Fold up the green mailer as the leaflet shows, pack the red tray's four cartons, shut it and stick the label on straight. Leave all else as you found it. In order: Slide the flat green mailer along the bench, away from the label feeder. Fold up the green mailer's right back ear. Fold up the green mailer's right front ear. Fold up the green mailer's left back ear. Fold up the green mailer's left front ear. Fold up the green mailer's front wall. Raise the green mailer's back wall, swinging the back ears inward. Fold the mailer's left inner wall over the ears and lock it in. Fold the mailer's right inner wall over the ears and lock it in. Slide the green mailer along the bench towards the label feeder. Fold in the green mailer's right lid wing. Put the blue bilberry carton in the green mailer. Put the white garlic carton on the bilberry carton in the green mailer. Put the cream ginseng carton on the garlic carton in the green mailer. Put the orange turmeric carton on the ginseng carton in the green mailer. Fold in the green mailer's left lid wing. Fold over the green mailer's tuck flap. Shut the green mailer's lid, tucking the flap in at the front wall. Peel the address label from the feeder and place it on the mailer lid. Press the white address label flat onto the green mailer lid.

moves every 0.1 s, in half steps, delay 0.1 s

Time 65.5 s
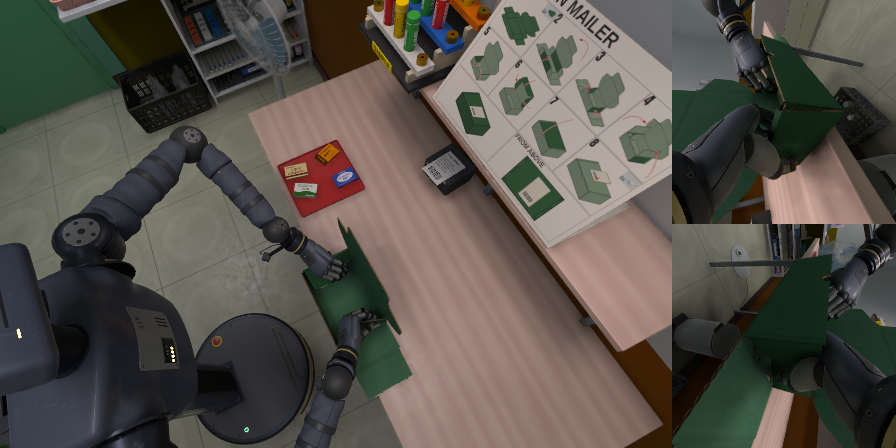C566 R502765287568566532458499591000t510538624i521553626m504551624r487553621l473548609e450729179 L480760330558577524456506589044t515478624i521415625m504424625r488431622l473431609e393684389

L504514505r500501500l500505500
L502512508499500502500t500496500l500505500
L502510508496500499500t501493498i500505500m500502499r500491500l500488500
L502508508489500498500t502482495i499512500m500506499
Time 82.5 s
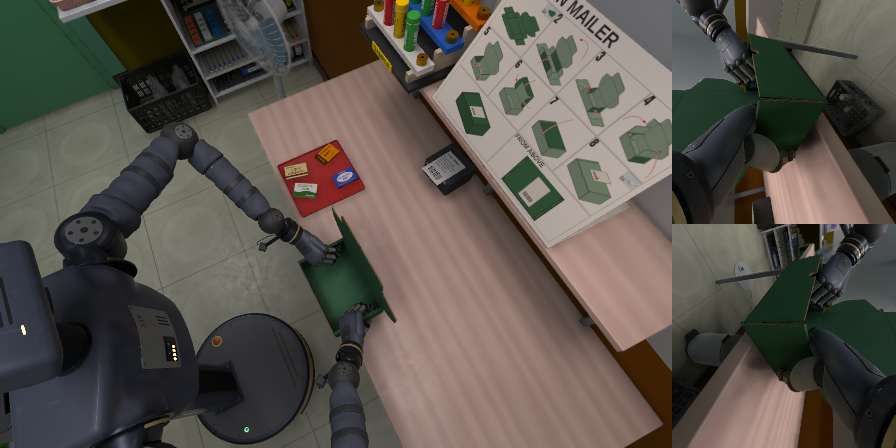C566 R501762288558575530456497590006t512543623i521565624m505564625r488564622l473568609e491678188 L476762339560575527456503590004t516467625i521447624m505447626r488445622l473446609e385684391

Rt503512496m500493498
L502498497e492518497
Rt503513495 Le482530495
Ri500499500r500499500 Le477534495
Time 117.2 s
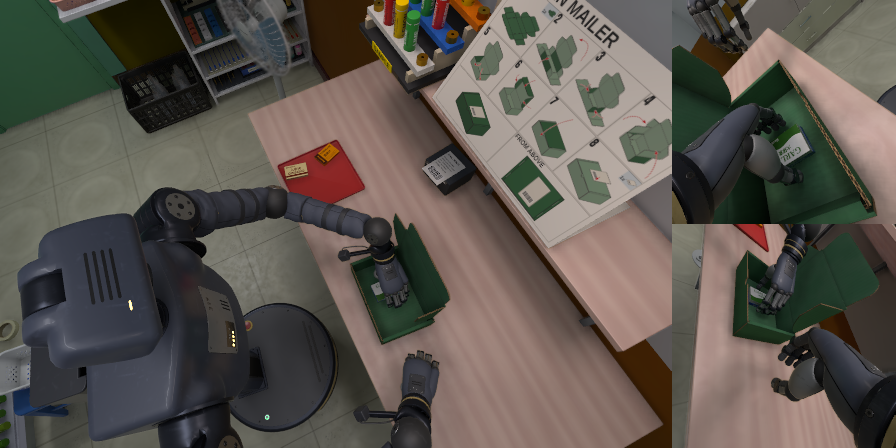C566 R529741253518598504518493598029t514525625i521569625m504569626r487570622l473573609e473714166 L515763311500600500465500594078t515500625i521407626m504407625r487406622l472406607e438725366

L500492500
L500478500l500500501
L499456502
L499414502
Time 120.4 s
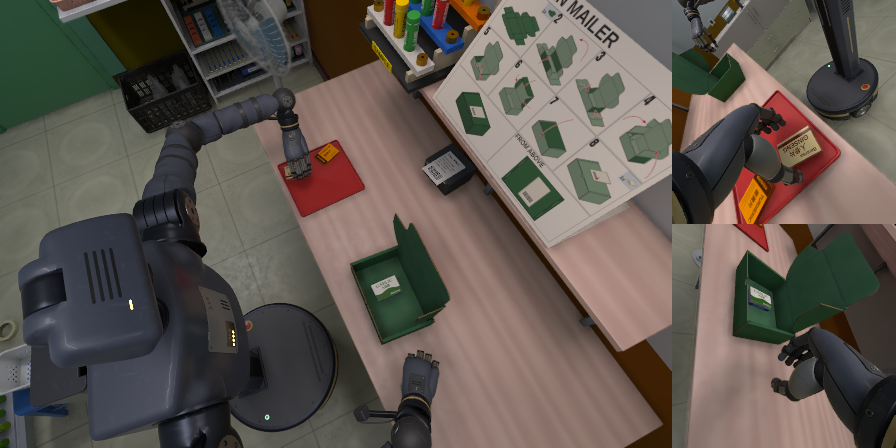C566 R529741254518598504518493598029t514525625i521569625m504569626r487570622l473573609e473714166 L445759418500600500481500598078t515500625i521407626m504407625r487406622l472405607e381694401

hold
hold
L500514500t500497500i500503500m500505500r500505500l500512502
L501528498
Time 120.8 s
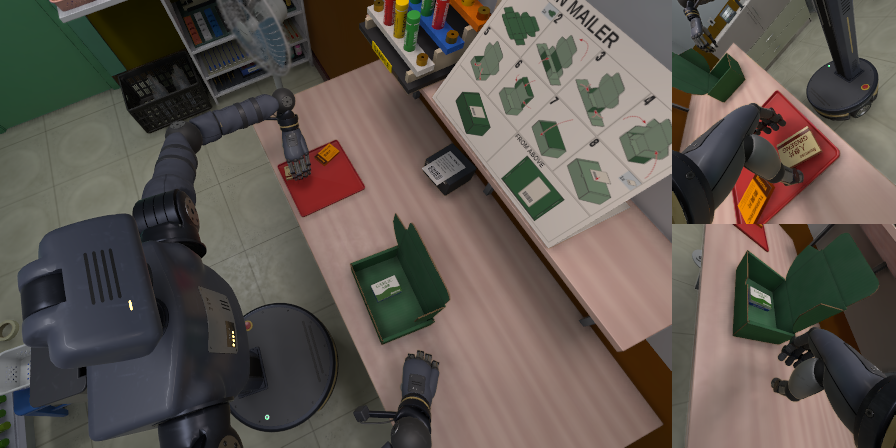C566 R529741253518598504518493598029t514525625i521569625m504569626r487570622l473573609e473714166 L445760418500600500481500598077t515500625i521408626m504408625r487407622l472408608e382695400

L501534498t500497500i500503500m500505500r500505500l500510502
L501530498503502499500t500497500i500503500m500505500r500505500l500507501
L500518500t500497500i500503500m500505500r500505500l500506500
L500506500500500500500t500497500i500503500m500505500r500505500
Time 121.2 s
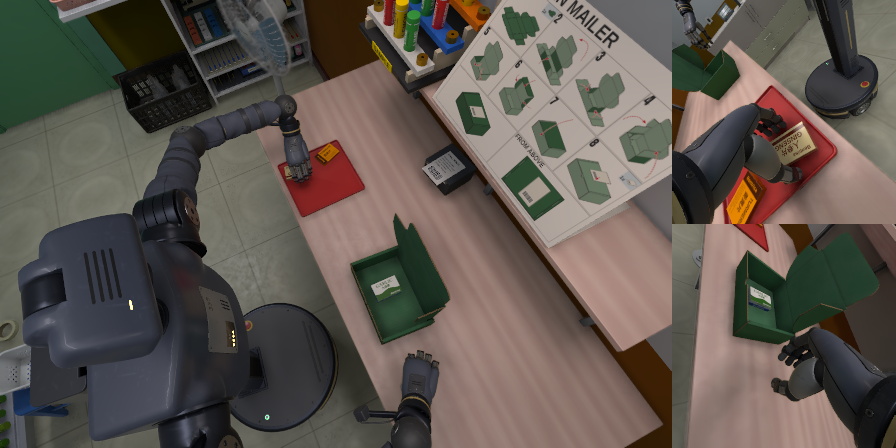C566 R529741253518598504518493598029t514525625i521569625m504569626r487570622l473573609e473714166 L446765417500600500481500598067t515496625i521412626m504414625r487414622l472421609e383698399

Lt500497500i500504500m500505500r500505500l500504500
Lt500497500m500505500r500505500l500505500
Lt500497500i500504500m500505500r500505500l500505500
Lt500496500i500504500m500505500r500505500l500505500
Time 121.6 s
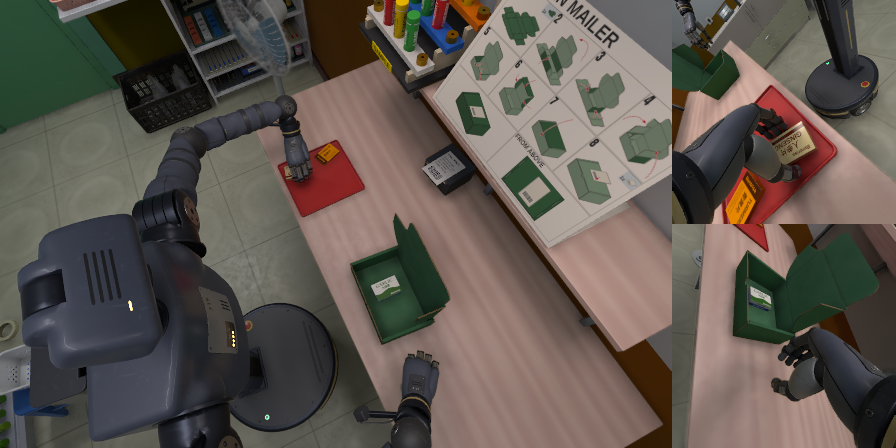C566 R529741253518598504518493598029t514525625i521569625m504569626r487570622l473573609e473714166 L446766417500600500481500598060t515493625i521415626m504420625r487420622l472427609e383698399

Li500504500m500505500r500505500l500505500
Lt500496500i500504500m500505500r500505500l500505500
Lt500496500i500504500m500505500r500505500l500505500
Lt500495500i500504500m500505500r500505500l500505500
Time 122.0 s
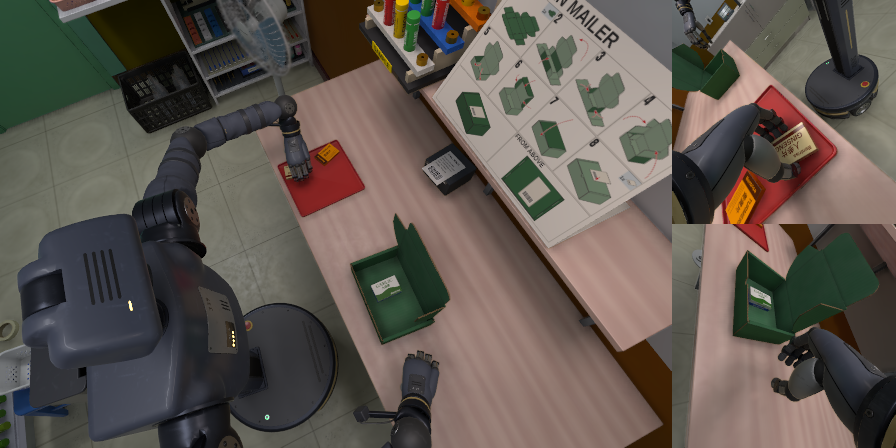C566 R529741253518598504518493598029t514525625i521569625m504569626r487570622l473573609e473714166 L446765417500600500481500598053t515489625i521418626m504425625r487425622l472432609e383698399

Lt500500499i500505500m500501500r500505500l500505500
Li501505500m500499500r501500500l500505500
Li501505500l500505500
Li500506500l500505500
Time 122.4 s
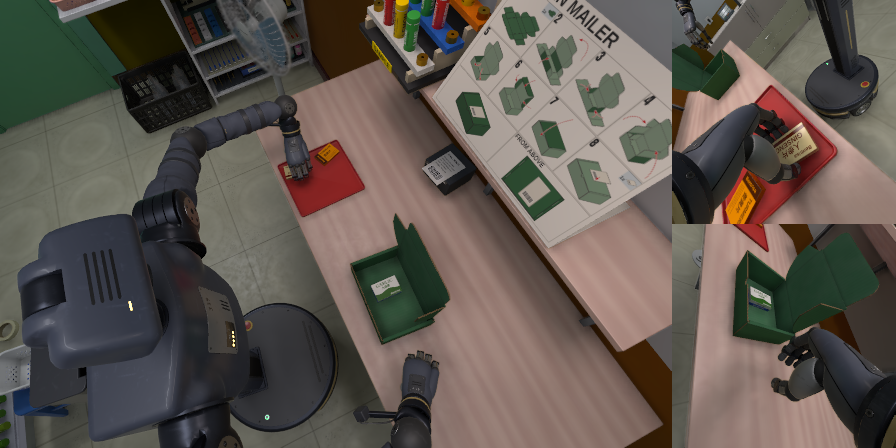C566 R529741253518598504518493598029t514525625i521569625m504569626r487570622l473573609e473714166 L446765417500600500481500598051t515490624i521423626m504426625r488427622l472440609e383698399

Li500506500l500505500
Lt500499501i500506500l500505500
Li500504500l500504500
L500498500t500491500i500503499m500502499r500501500l500486500
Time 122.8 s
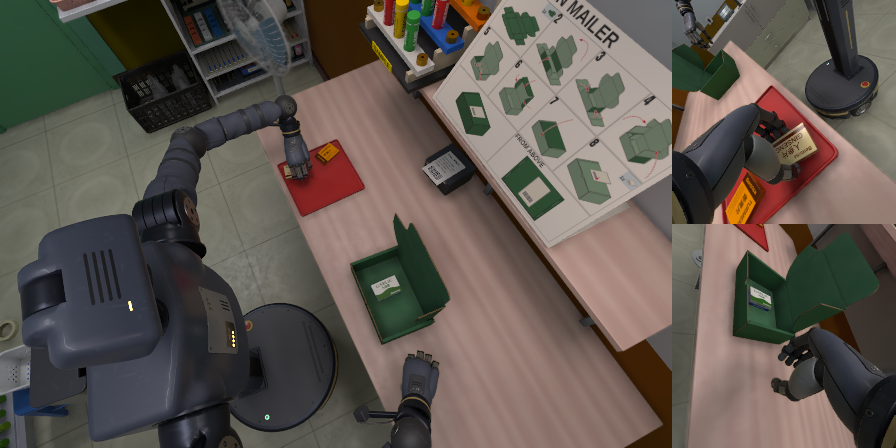C566 R529741253518598504518493598029t514525625i521569625m504569626r487570622l473573609e473714166 L446765417500600500481500598050t515491625i521427626m504425626r488427622l472446609e383698399

L504456495t500486499i500505499m500503499
L512408484500498500500t501484498i500506498m500503499r500502499
L534410450500494500500i499507499e481454513
L558446412500490500500i499508499m500503500e496484505
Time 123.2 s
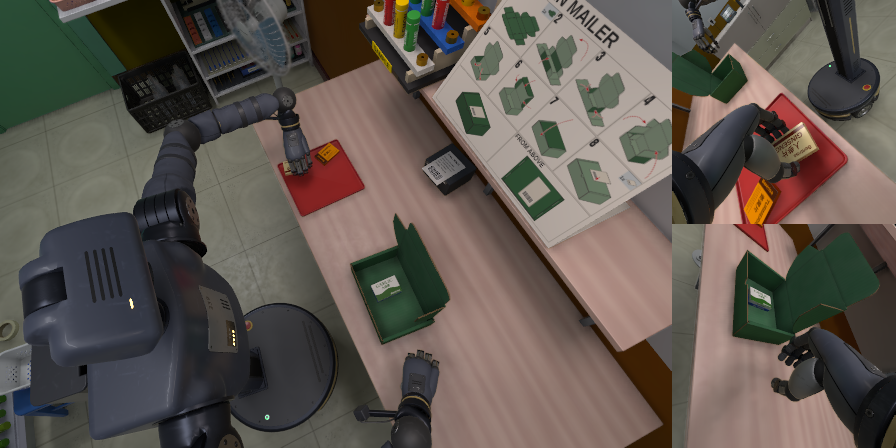C566 R529741254518598503518493598029t514525625i521569625m504569626r487570622l473573609e473714166 L449752412500600500479500598046t516487624i521426626m504426625r488427621l472431609e380691401

L573472395500488500500t500488499
L578482393500486500500i500509498
L578488393498486499500
L576486392499486497500
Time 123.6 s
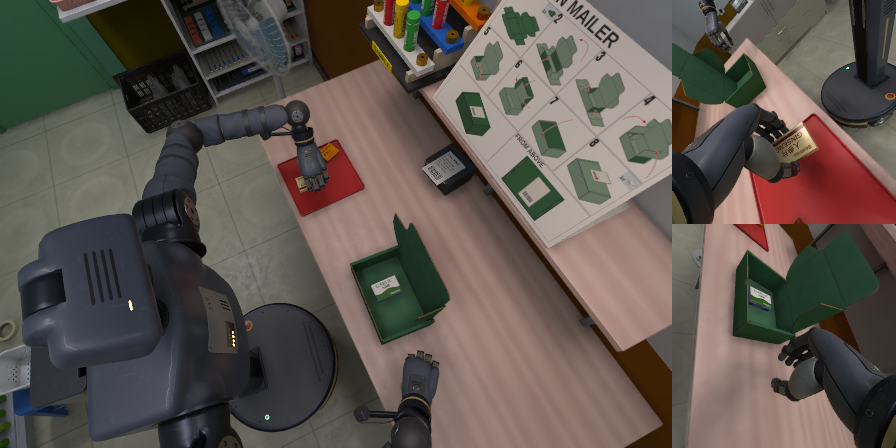C566 R529741254518598503518493598029t514525625i521569625m504569626r487570622l473573609e473714166 L465747390499600501470499595046t516488624i521427626m504427625r488427621l472430609e384696400

L577484390499486497500
L577484390498488499500
L577486390498488499500
L576486392498488499500
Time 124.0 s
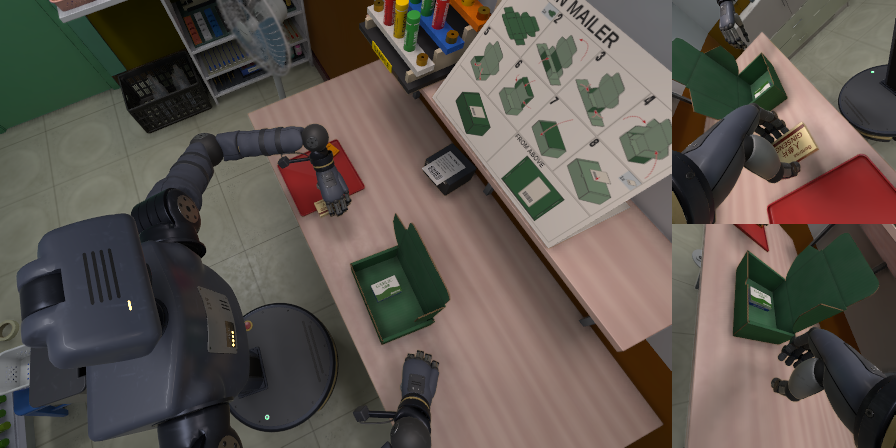C566 R529741253518598503518493598029t514525625i521569625m504569626r487570622l473573609e473714166 L481744366500600501461499592046t516488624i521427625m504427625r488427621l472430609e398707396

L575486391498486499500
L575486391501486498500
L573488390501490498500
L573492390
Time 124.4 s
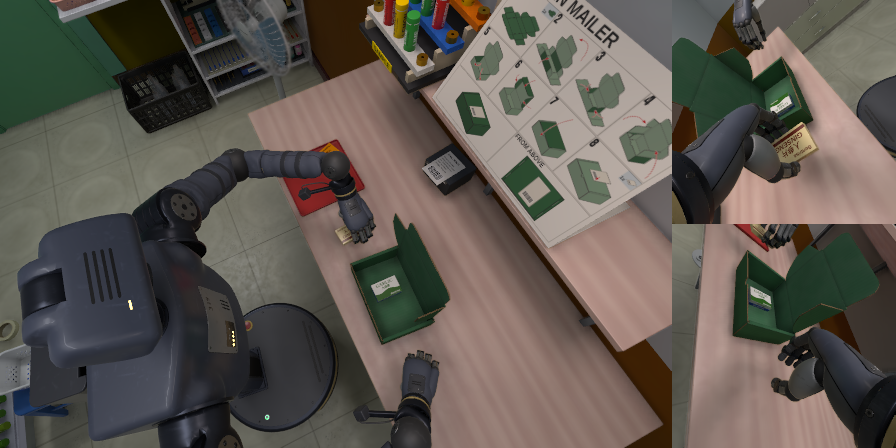C566 R529741253518598503518493598029t514525625i521569625m504569626r487570622l473573609e473714166 L495742346500600501454499589046t515488624i521427625m504427625r488427621l472430609e412714391

L571502390498504499500t499487499i500507499r500501500
L568512391498512499500
L566516390500518500500
L563518392501520498500
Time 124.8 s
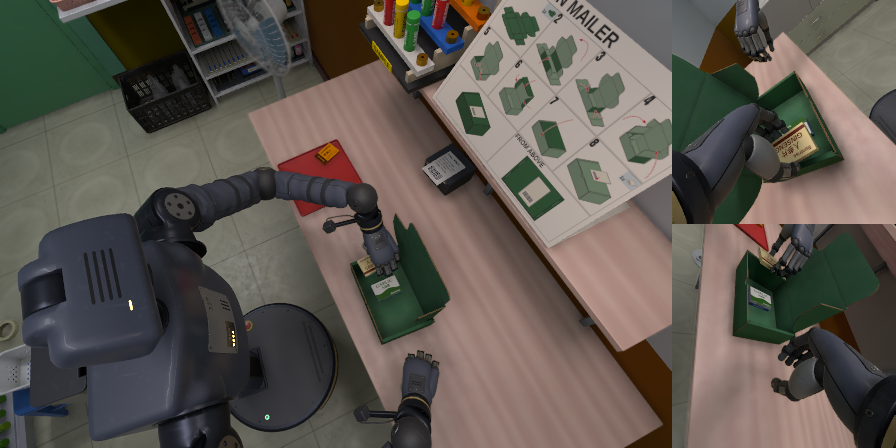C566 R529741253518598503518493598029t514525625i521569625m504569626r487570622l473573609e473714166 L512743319499600500460499591046t515487624i521427626m504426625r488427622l472430609e438719374

L539512430501514498500
L514504475
L499500502
hold
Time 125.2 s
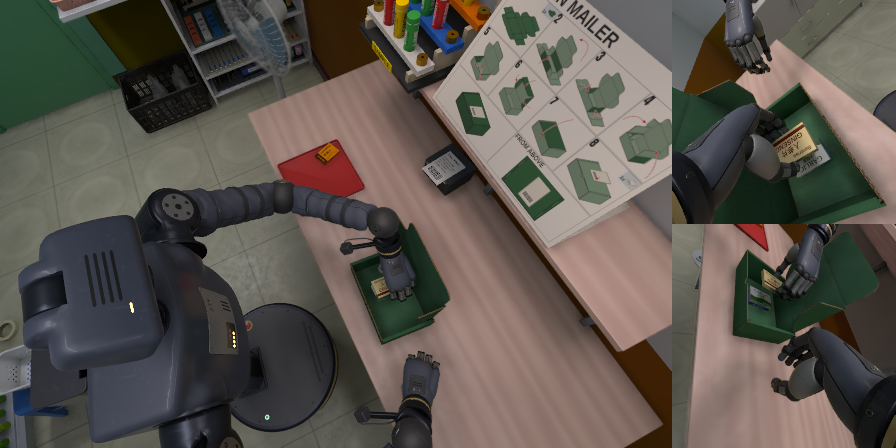C566 R529741253518598504518493598029t514525625i521569625m504569626r487570622l473573609e473714166 L518745310500600501465499594046t515487624i521427626m504426625r488427622l472430609e445719367

L499500502498500499500
hold
L500512500
L498534504t501487499m501503499
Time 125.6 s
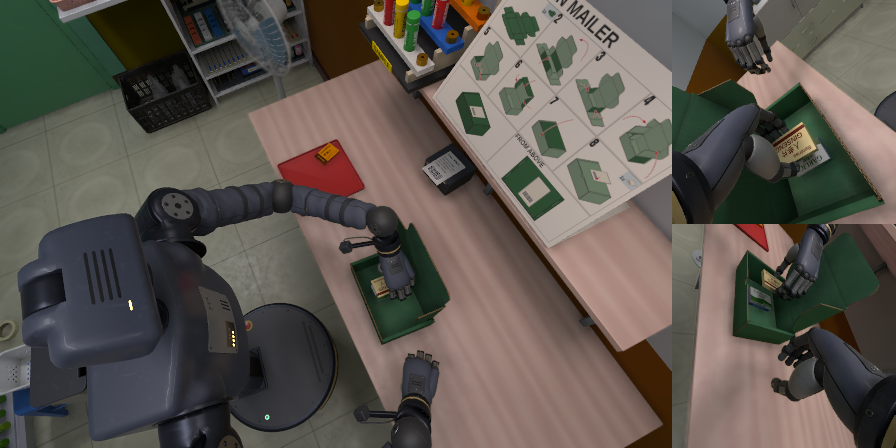C566 R529741253518598504518493598029t514525625i521569625m504569626r487570622l473573609e473714166 L517746310500600500466500594046t515487624i521427626m504426625r488427622l472430609e445720367

L499550506
L501556507
L500552504498500499500
L499540502
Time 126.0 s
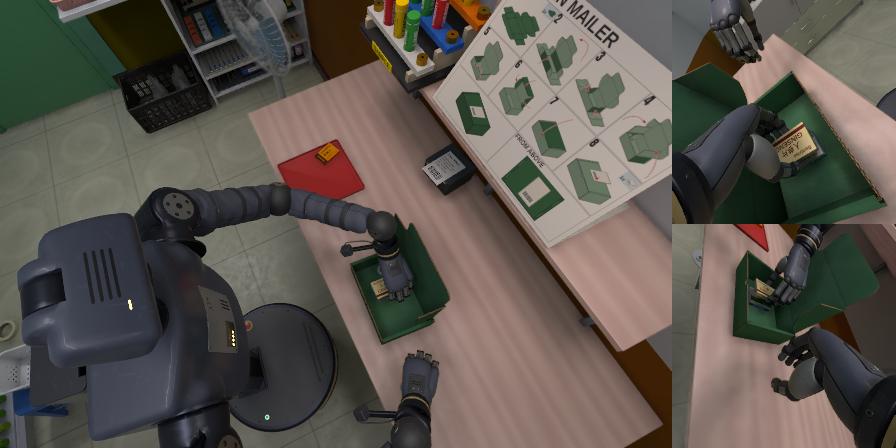C566 R529741253518598504518493598029t514525625i521569625m504569626r487570622l473573609e473714166 L518757311500600500465500594046t515487625i521427626m504426625r488427622l472430609e441723366

L500526500
hold
hold
hold
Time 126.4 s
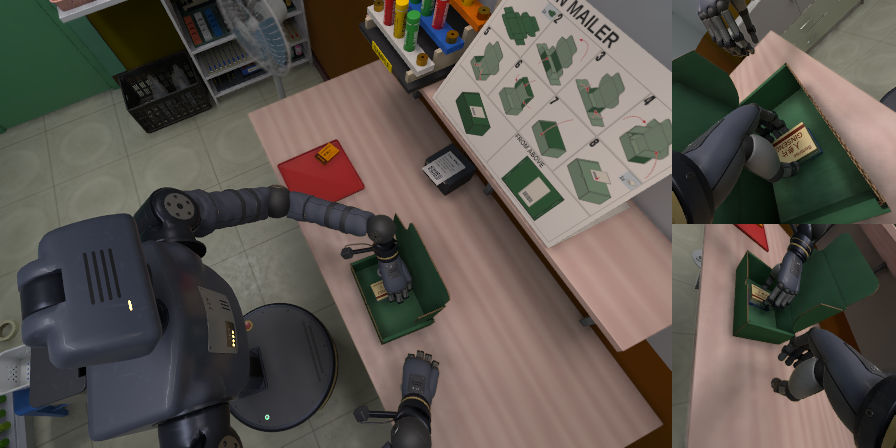C566 R529741253518598504518493598029t514525625i521569625m504569626r487570622l473573609e473714166 L518760311501600500465501594046t515487625i521427626m504426625r488427622l472430609e441724366

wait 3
L500498500
hold
hold
Lt501490499i499506499m500503499r500501500
L500500500t500496500i500502500m500501500
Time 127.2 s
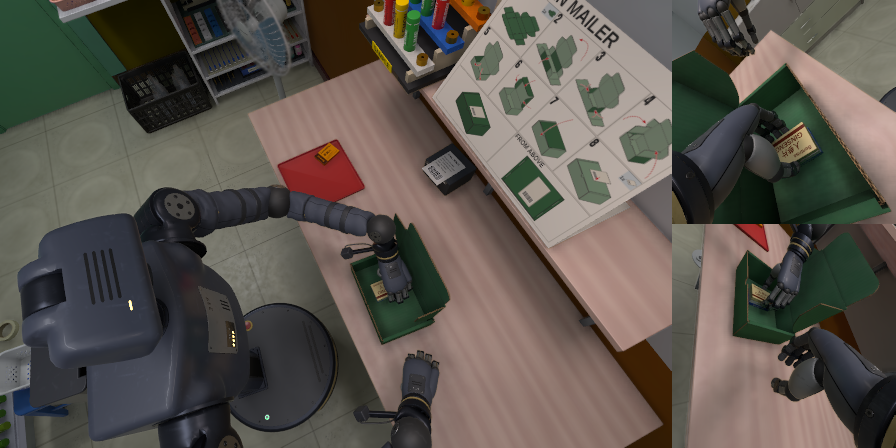C566 R529741253518598504518493598029t514525625i521569625m504569626r487570622l473573609e473714166 L518760311500600500465501594046t515487625i521427626m504426625r488427622l472430609e441724366

L500502500t500501500i500499500m500499500r500499500l500499500
Lt500502500i500498500m500498500r500498500l500498500
Lt500503500i500497500m500497500r500496500l500496500
Lt500504500i500496500m500496500r500495500l500495500
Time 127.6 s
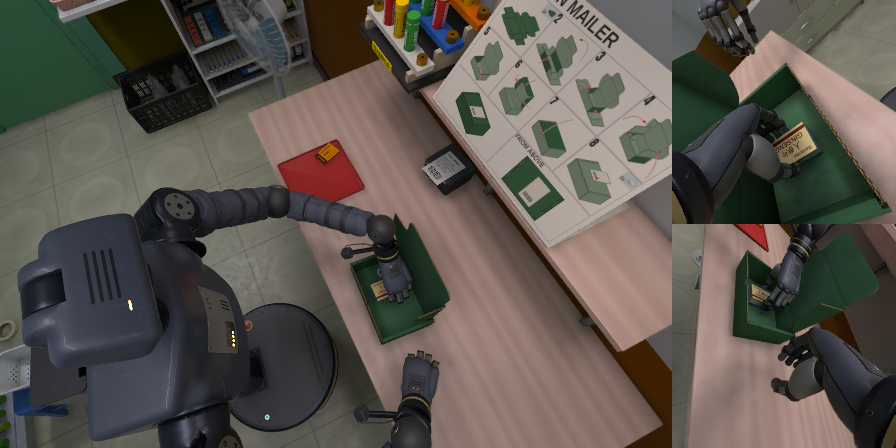C566 R529741253518598504518493598029t514525625i521569625m504569626r487570622l473573609e473714166 L518760311501600500465501594050t515490625i521425626m504425625r488425622l473429609e441724366

Lt500509500i500487500m500487500r500487500l500483500
Lt500511500i500484500m500484500r500485500l500481498
Lt500507500m500487500r500487500
Lt500502500
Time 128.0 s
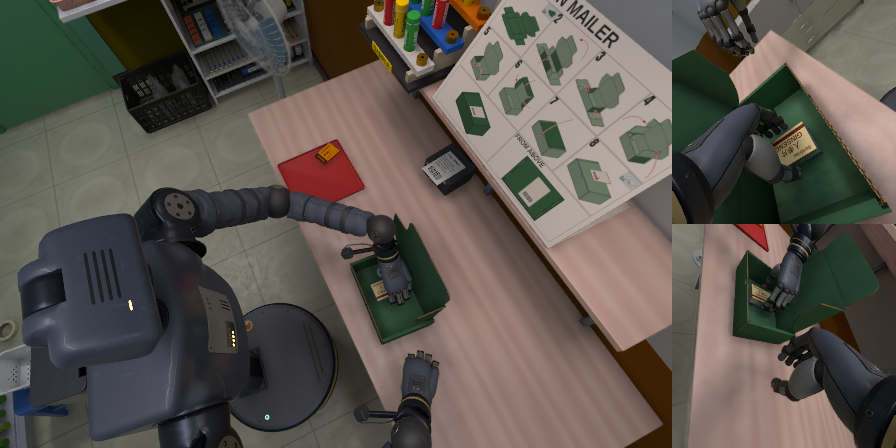C566 R529741253518598504518493598029t514525625i521569625m504569626r487570622l473573609e473714166 L518760311500600500465501594074t515500625i521410626m504410625r488411622l473410609e441724366

Ll500498500
L500498500
hold
L500496500l500498499
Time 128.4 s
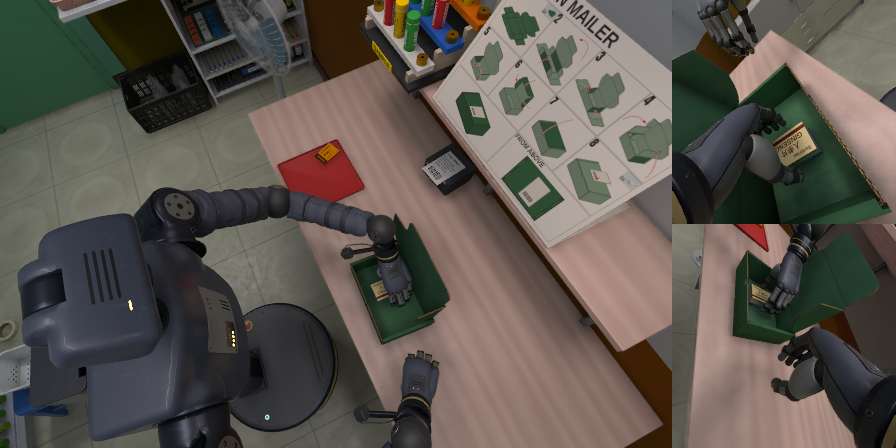C566 R529741253518598504518493598029t514525625i521569625m504569626r487570622l473573609e473714166 L518760311500600500465501594078t515500625i521407626m504407625r488407622l472407608e441724366

L500494500l500498499
L500478500
L499458502
L497422507500498500500
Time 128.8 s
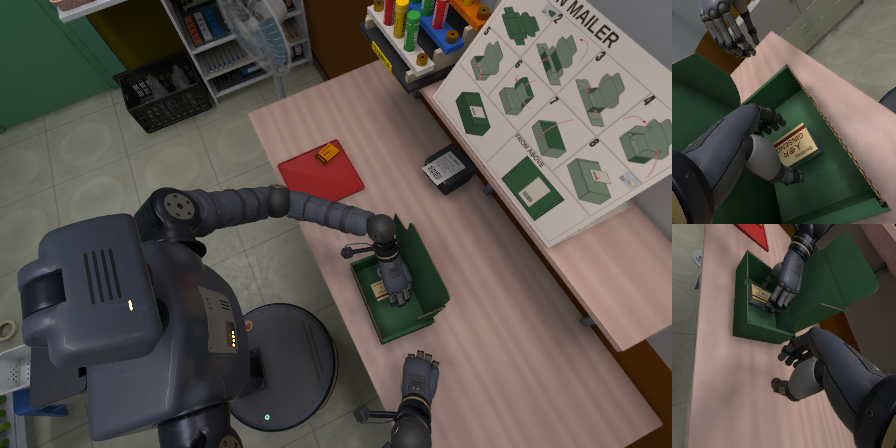C566 R529741253518598504518493598029t514525625i521569625m504569626r487570622l473573609e473714166 L518757311501600500465501594078t515500625i521407626m504407625r488407622l473407608e442722367

L489394519499496502500
L468418556499490502500
L443468595500482500500
L429498619500478500500e397502569
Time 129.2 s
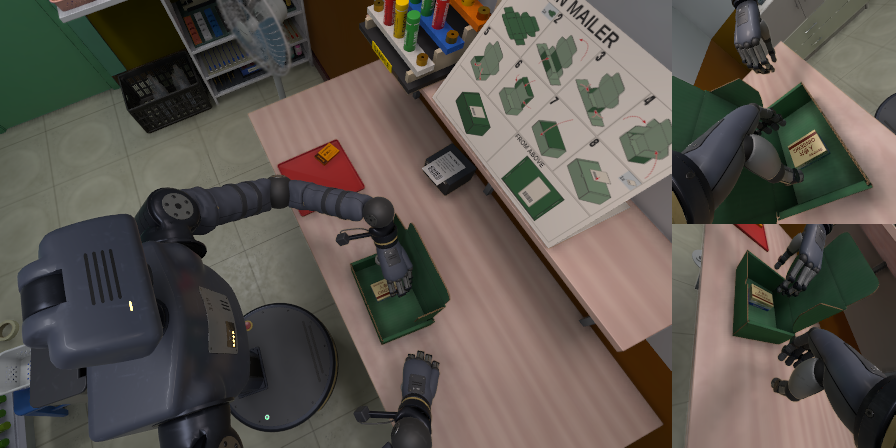C566 R529741253518598504518493598029t514525625i521569625m504569626r487570622l473573609e473714166 L513740319500600500460500592078t515500625i521407626m504407625r488406622l473407608e436718377

L431504627499480502500
L439508626499484502500
L448510626502486501500
L452512628502488501500
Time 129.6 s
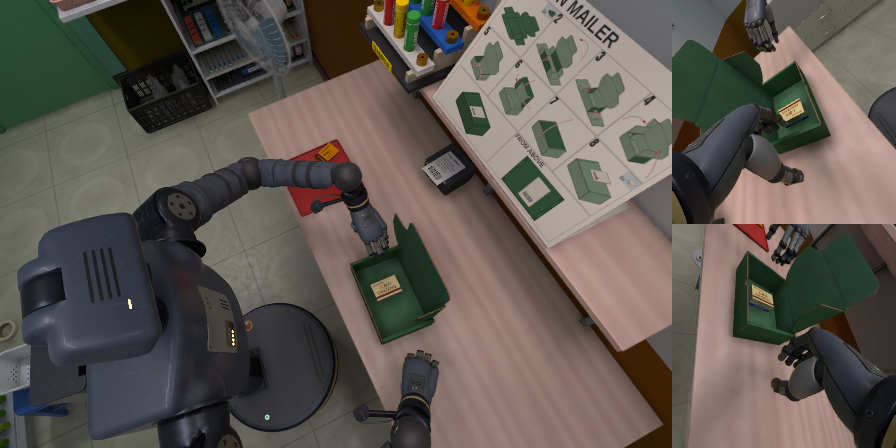C566 R529741254518598504518493598029t514525625i521569625m504569626r487570622l473573609e473714166 L499741346501600499448501585078t515500625i521407626m504407625r488406622l473407608e414715390

L451512629499488502500
L450510631499490502500
L452510632502490501500
L453510630502490501500
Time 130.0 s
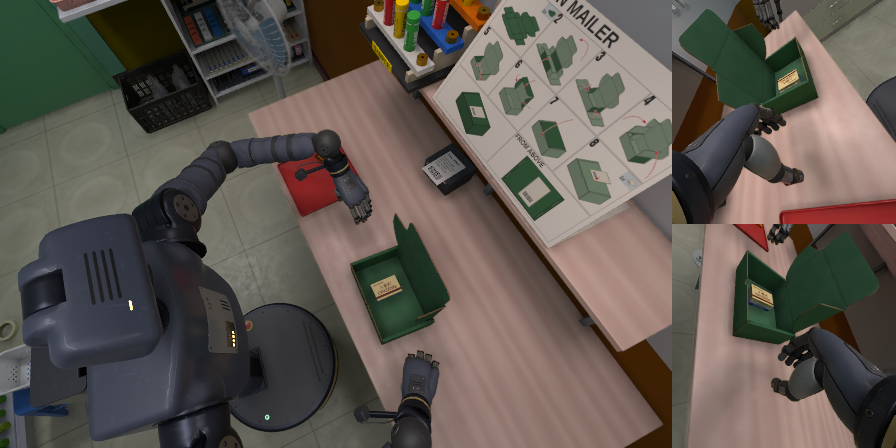C566 R529741254518598504518493598029t514525625i521569625m504569626r487570622l473573609e473714166 L489743374500600499441501581078t515500625i521407626m504407625r488406622l473407608e398706397

L454512628500490500500
L454512628500490500500
L451512629502488501500
L451512629502488501500
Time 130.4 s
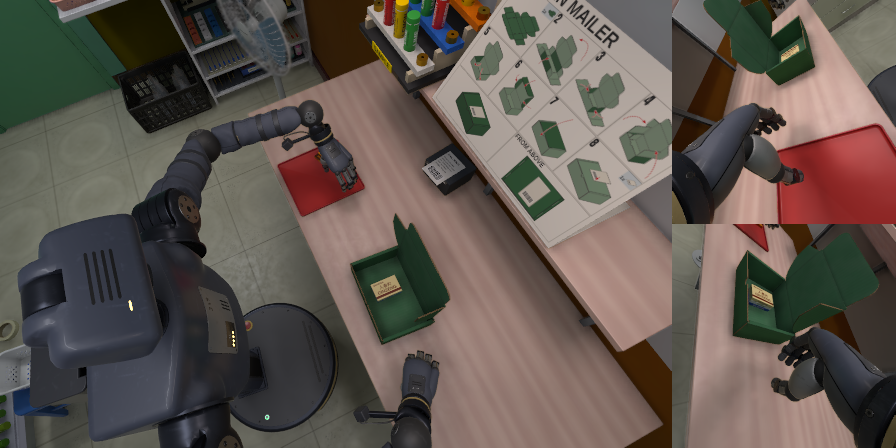C566 R529741253518598504518493598029t514525625i521569625m504569626r487570622l473573609e473714166 L479745402501600499435501576078t515500625i521407626m504407625r488406622l473407608e390700400

L453518626502490501500
L462548601502492501500
L474580571
L486566535501498503500
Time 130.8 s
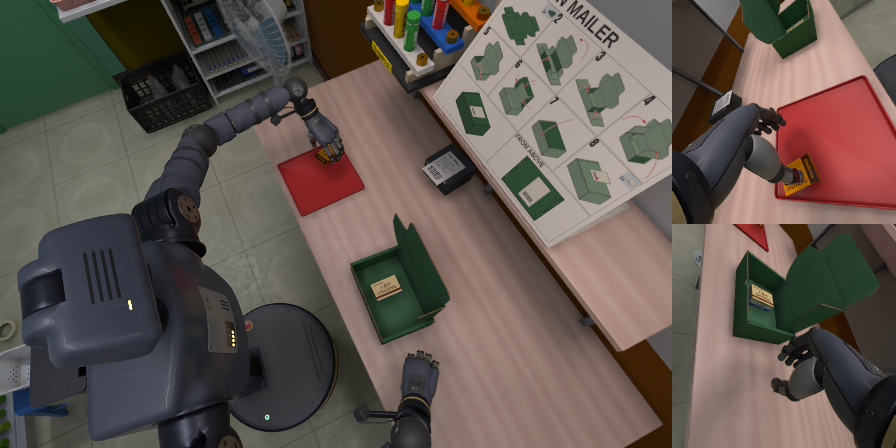C566 R529741253518598504518493598029t514525625i521569625m504569626r487570622l473573609e473714166 L470750425501600499430501571078t515500625i521407626m504407625r488406622l473407608e391699400

L497526512
hold
hold
hold
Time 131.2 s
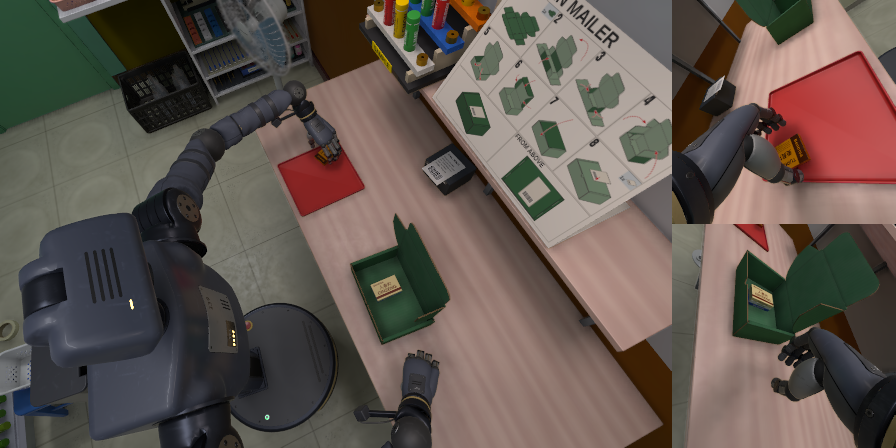C566 R529741254518598504518493598029t514525625i521569625m504569626r487570622l473573609e473714166 L468759430500600499429500571078t515500625i521407626m504407625r488406622l473407608e395702399

hold
L501516498t500497500i500503500m500505500r500505500l499506501
L501530498l499506501
L499534497t500497500i500503500m500505500l499505501
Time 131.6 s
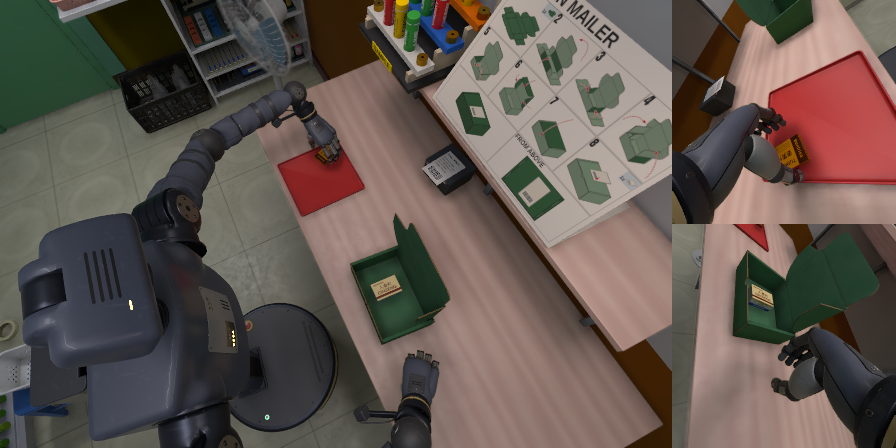C566 R529741254518598504518493598029t514525625i521569625m504569626r487570622l473573609e473714166 L468761429500600500429500571074t515499625i521409626m504409625r488409622l473412610e395703399

L501530498t500497500i500503500m500505500r500505500l499500499
L500520500t500497500i500503500m500505500l499498498
Lt500497500i500503500m500505500r500505500
Lt499497500i500503500m500505500r500505500
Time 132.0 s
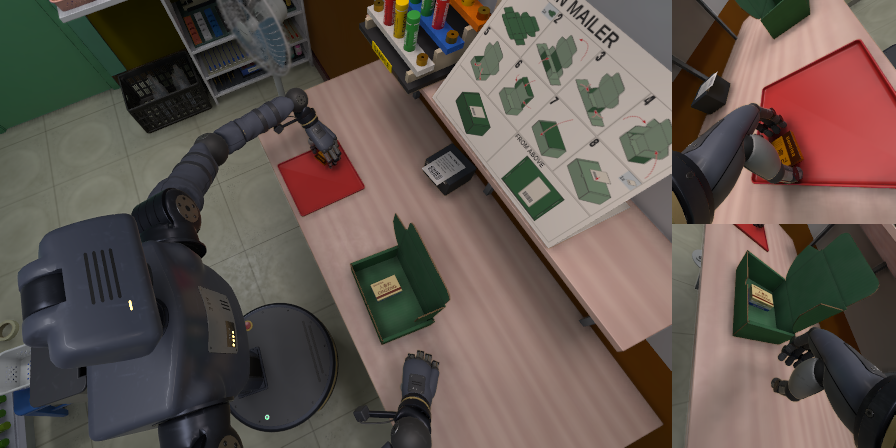C566 R529741253518598504518493598029t514525625i521569625m504569626r487570622l473573609e473714166 L468766429500600500429500571067t516496625i521412626m504415625r488415622l473416610e397705398

Lt499496500i500503500m500505500r500505500l500503499
Li500504500m500505500r500505500l500506500
Lt500496500m500505500r500505500l500506500
Lt500496500i500504500m500505500r500505500l500506500
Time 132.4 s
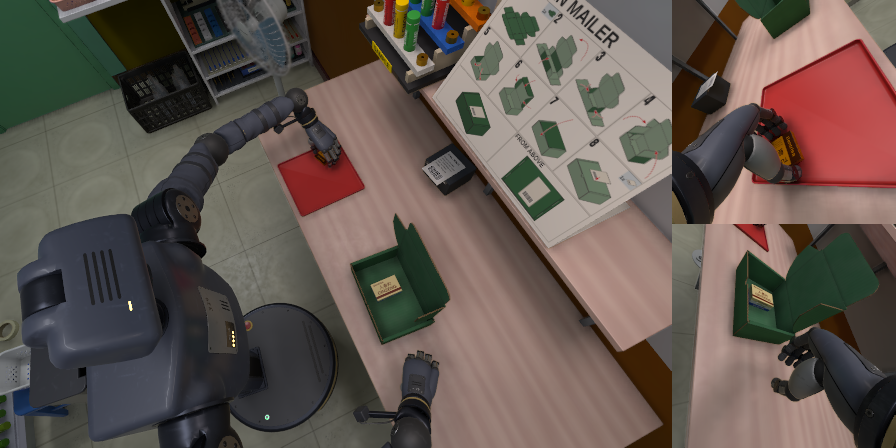C566 R529741253518598504518493598029t514525625i521569625m504569626r487570622l473573609e473714166 L468766429500600500429500571061t515494625i521415626m504420625r488420622l473419609e397705398

Lt500496500i500504500m500505500r500505500l500506500
Lt500496500i500504500m500505500r500505500l500506500
Lt500495500i500505500m500505500r500505500l500506500
Lm500505500r500505500l500506500
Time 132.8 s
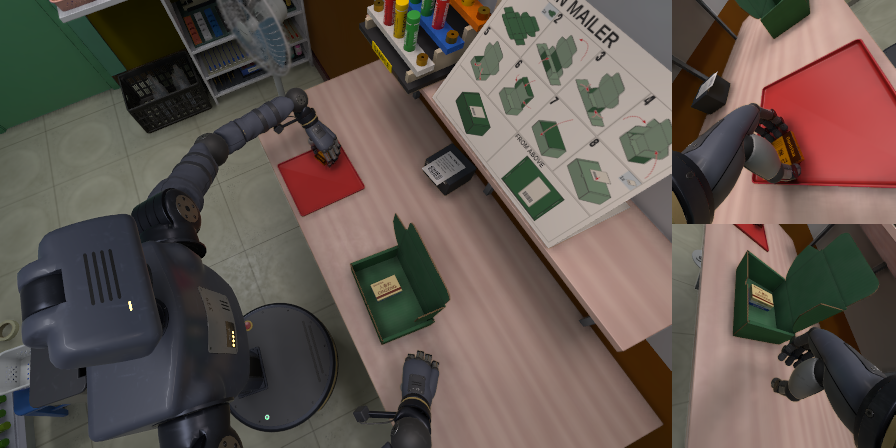C566 R529741253518598504518493598029t514525625i521569625m504569626r487570622l473573609e473714166 L468766429500600500429500571053t515491625i521418626m504426625r488427622l473427609e397705398

Lt500500499i500505500m499500500r500501500l500505500
Li500505500m500499500l500505500
Li500505500l500505500
Li500506500l500505500
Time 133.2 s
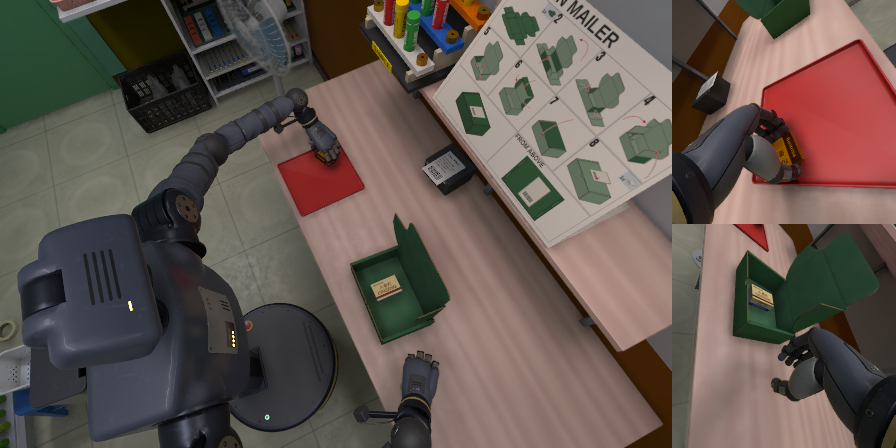C566 R529741253518598504518493598029t514525625i521569625m504569626r487570622l473573609e473714166 L468765429500600500429500571052t515491624i521422626m504427625r488428622l473434609e397705398

Lt500499501i500506500l500505500
Li500506500l500504500
Li500507500l500504500
L499480497i500507500l500504500
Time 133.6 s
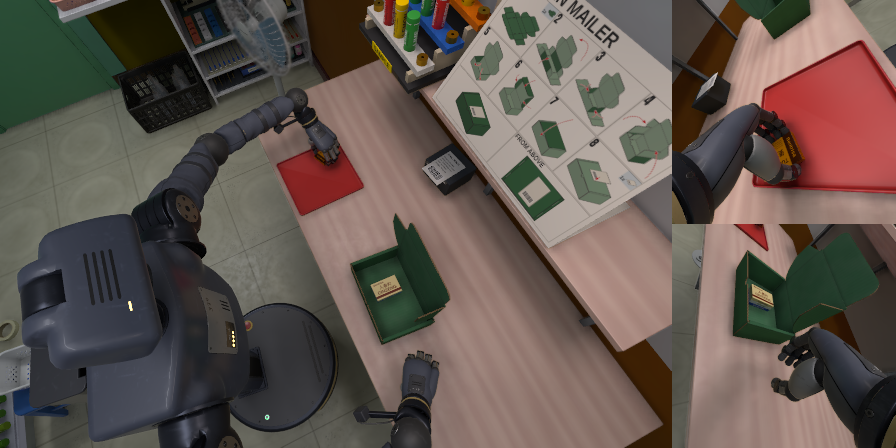C566 R529741253518598504518493598029t514525625i521569625m504569626r487570622l473573609e473714166 L468765429500600499429501571050t515492625i521427626m504427625r488428622l473440609e397705398

L502432490t500495500i500503499m500501500l500496501
L514406465501502498500t500489499i500503498m500502499r500501499l500490500
L528426420500506500500t501485499i500504498m500503499r500502499
L539460388500510500500t501485499i499507499
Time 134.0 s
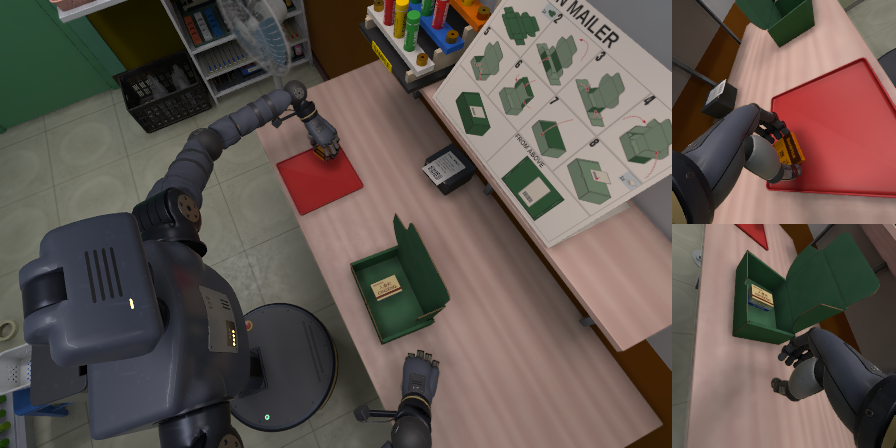C566 R529741254518598503518493598029t514525625i521569625m504569626r487570622l473573609e473714166 L470752424501600500430500571047t515490624i521428625m504428625r488429621l473435609e391700400

L546478378500510500500i499509499m500504500r500501500l500499500e495506496
L546484376500510500500l500501500
L545486378498510499500i500510498m500505499
L546486376498510499500
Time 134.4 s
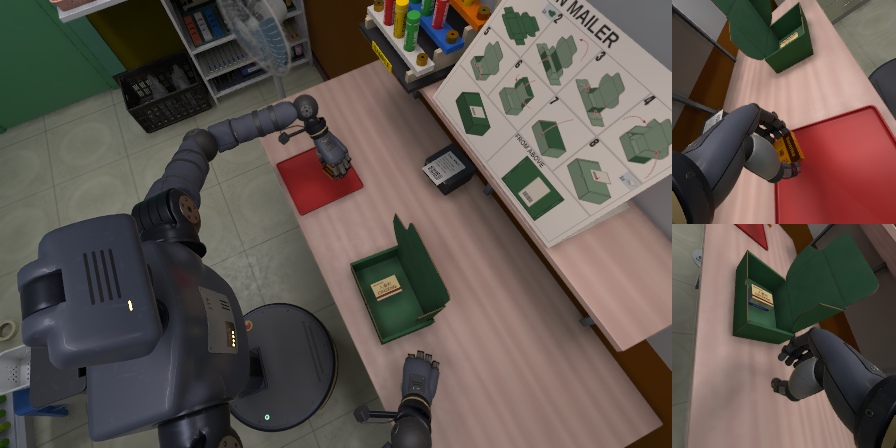C566 R529741253518598503518493598029t514525625i521569625m504569626r487570622l473573609e473713166 L480747398500600501436499577046t515489625i521428626m504428626r488429621l473433609e392703398

L546484376498510499500
L546484376498510499500
L545486378498510499500
L545486378500510500500
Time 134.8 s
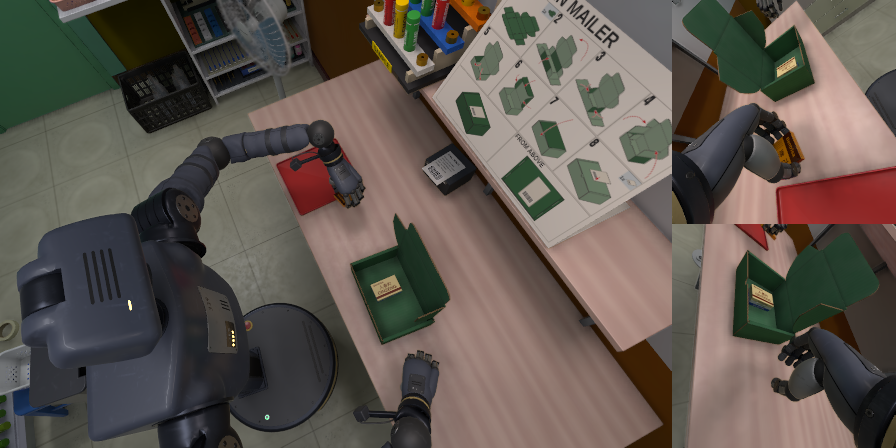C566 R529741253518598503518493598029t514525625i521569625m504569626r487570622l473573609e473714166 L490744371500600500442500581045t515489625i521429626m504428625r488429621l473433609e403710394

L545486378500510500500
L545486378498510499500
L545490378498510499500
L544496377500514500500
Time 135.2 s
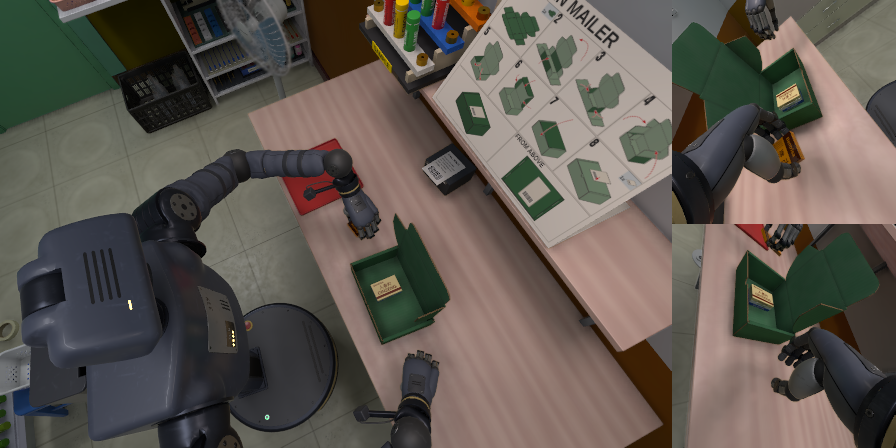C566 R529741253518598503518493598029t514525625i521569625m504569626r487570622l473573609e473713166 L499741345500600500448500585045t515489625i521429626m504428625r488429621l473433609e420717386

L544506377500518500500
L544514377498520499500
L542518376499520497500
L534514399501518498500
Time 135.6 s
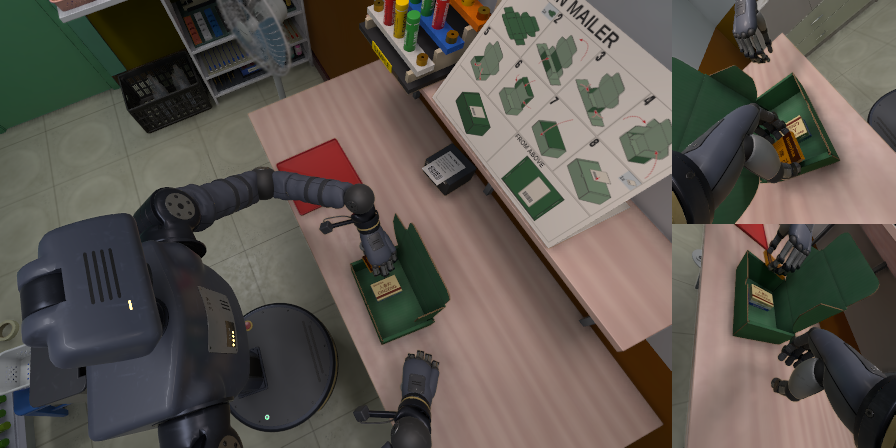C566 R529741253518598503518493598029t514525625i521569625m504569626r487570622l473573609e473713166 L509743318500600500459500591045t515489625i521429626m504428625r488429621l473433609e438721372

L517506448
hold
hold
hold
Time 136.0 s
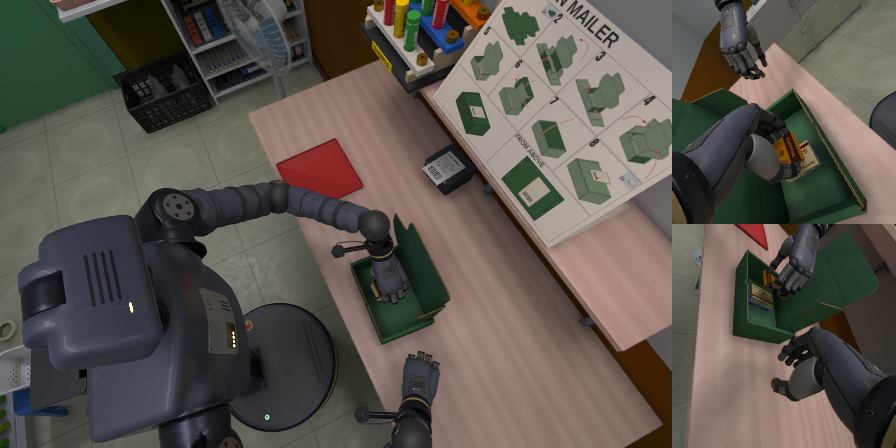C566 R529741253518598504518493598029t514525625i521569625m504569626r487570622l473573609e473713166 L513745308500600501465499594045t515489625i521429626m504428625r488429621l473433609e442721368

hold
L499538502498500499500
L497570505
L497566507
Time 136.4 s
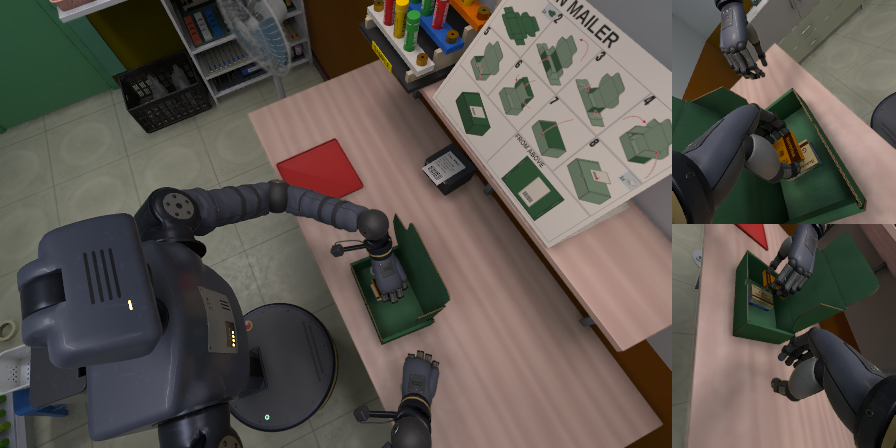C566 R529741253518598504518493598029t514525625i521569625m504569626r487570622l473573609e473714166 L512750309500600500465500594045t515489625i521429626m504428625r488429621l473433609e439723368

L498538504
L500516500
hold
L500502500
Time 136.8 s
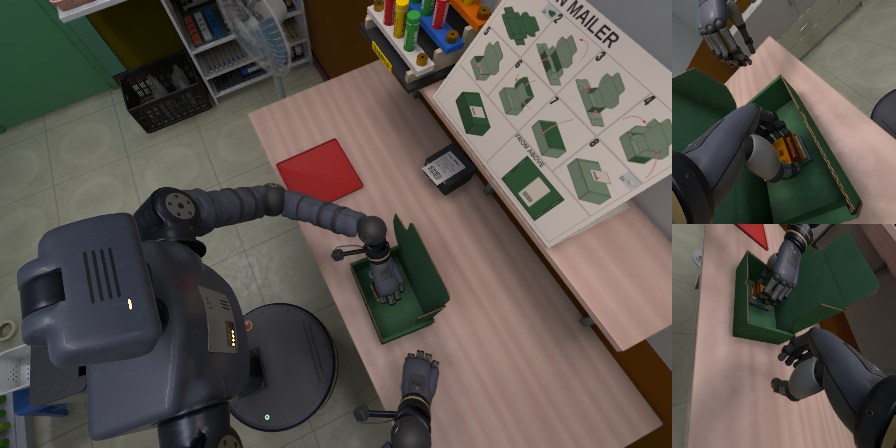C566 R529741254518598504518493598029t514525625i521569625m504569626r487570622l473573609e473713166 L512757309501600499465501594045t515489625i521429626m504429625r488429621l473433609e437724367

hold
hold
hold
Rt501504500i500499500m500499500r500498500l500497500 Lt500493500i500504500m500502500
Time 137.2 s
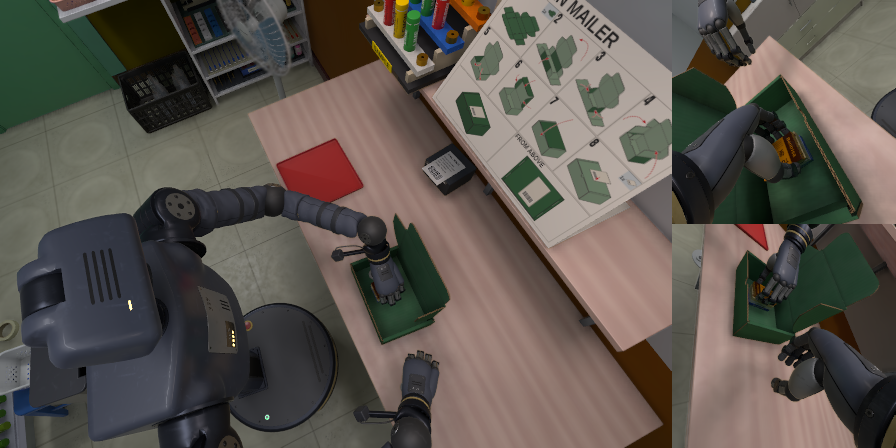C566 R529741253518598504518493598029t514525625i521569625m504569626r487570622l473572609e473713166 L512757309501600500465501594045t516489625i521429626m504429625r488429621l473433609e437725367

Rt501508498i500497499m500497499 L500502500t501500500i500501500m500501500
Rt500501500i500498500m500499500 Lt500501500i500498500m500498500r500498500l500498500
Rt500498500 Lt500502500i500497500m500497500r500497500l500497500
L500502500t500503500i500496500m500496500r500495500l500495500
Lt500507500i500489500m500489500r500488500l500488500
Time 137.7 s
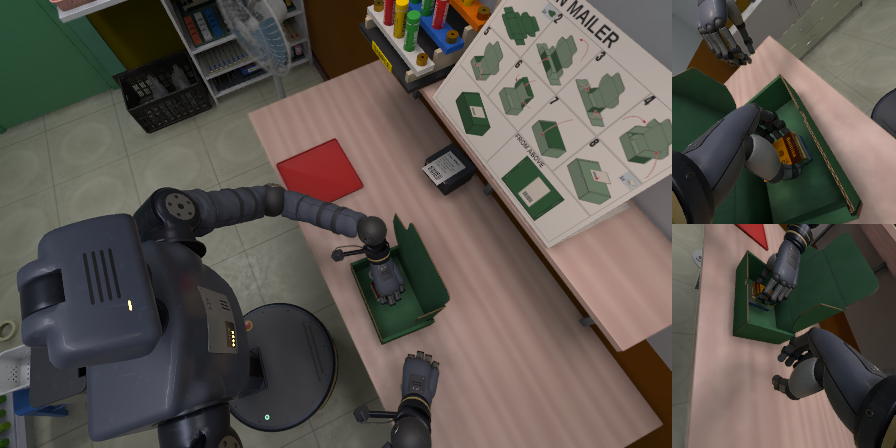C566 R529741253518598504518493598025t515527624i521567625m504568625r487568622l473570609e473714166 L512757309501600500465501594051t516492625i521426626m504426625r488427621l473431609e437725367

Lt499509499i500484499m500484500r500486501l499478499
Lt499505500r500487500l500481499
Lt499500500
Lt500497500i500498500
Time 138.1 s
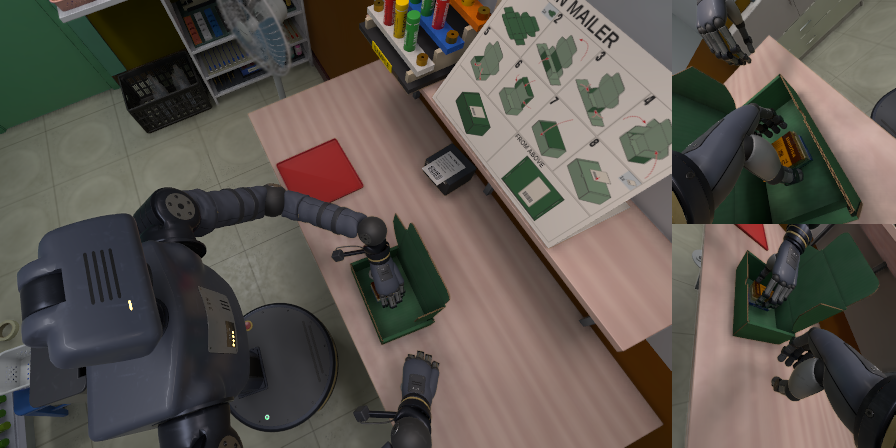C566 R529741253518598504518493598026t515526624i521567625m504568626r487568622l473570609e473714166 L512758309500600500465501594074t515500624i521411625m504411625r488412622l472408608e437725367

hold
L500498500r500499500
L500496500
L500496500
